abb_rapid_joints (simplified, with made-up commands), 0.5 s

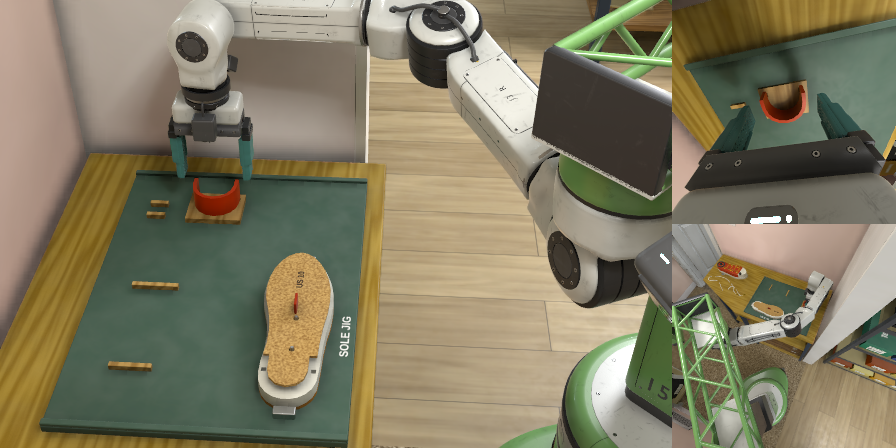R joints 113 102 -101 60 -74 87 82, 431 -602 82, 0 0 -100, -68 73 0, 88. Torso joints 305. Base. Camera 1080 375 939, -52 -57 -64, -73 68 -1
MoveAbsJ [113.4,101.9,-101.3,59.9,-73.7,86.5,81.7], v10, fine, tool0;
g_MoveTo 88.1;
Set_torso [305.5];
Set_base [0.0,0.0,0.0];

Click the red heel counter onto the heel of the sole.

MoveAbsJ [113.3,101.6,-101.5,60.0,-74.2,85.8,81.9], v10, fine, tool0;
Set_base [0.3,0.0,0.0];
